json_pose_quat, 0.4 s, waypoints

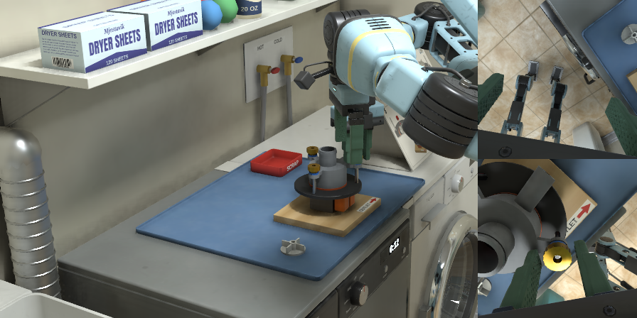R 331 -370 151, 0 -1 -100, -97 -24 0, 37. L 432 -20 306, 0 0 -100, 0 -100 0, 110. Base. Camera 735 1301 794, -8 -93 -35, -99 10 -5
{"right": {"position": [0.331, -0.370, 0.151], "rotation": [0.003, 0.788, -0.616, 0.002], "gripper": 0.037}, "left": {"position": [0.432, -0.020, 0.306], "rotation": [0.000, -1.000, 0.000, 0.000], "gripper": 0.110}, "base": [0.000, 0.000, 0.000]}

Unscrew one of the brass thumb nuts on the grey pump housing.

{"right": {"position": [0.331, -0.369, 0.151], "rotation": [-0.001, 0.411, -0.912, 0.002]}}
